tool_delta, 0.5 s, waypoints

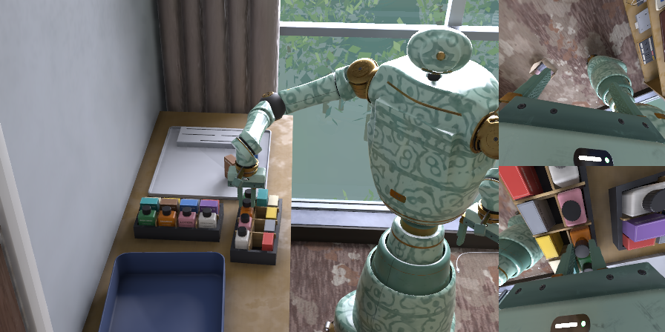R -9 1247 1600, 0 100 0, -99 0 10, 26. L 590 1135 1247, 0 100 0, -66 0 76, 110. Base. Camera 1352, 0 57 82, 100 0 0

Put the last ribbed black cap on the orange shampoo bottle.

R500499503500500500495 L500500500 B500500500
